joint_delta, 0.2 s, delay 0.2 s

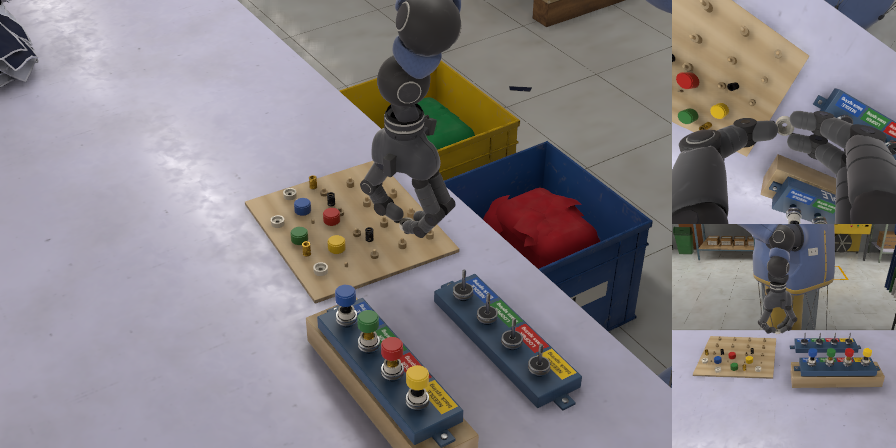R joints -5 123 -7 118 -63 23 46, 532 -633 1011, 0 1 -100, 24 97 1, 12, tips 0 -19 159, 15 16 161, -15 15 160. Torso joints 626. Base. Camera 1848 -162 2124, -71 -32 -62, -38 92 -4

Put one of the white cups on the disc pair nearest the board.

R445542560522541517276488t500501500i500497499m500498499 B500500500
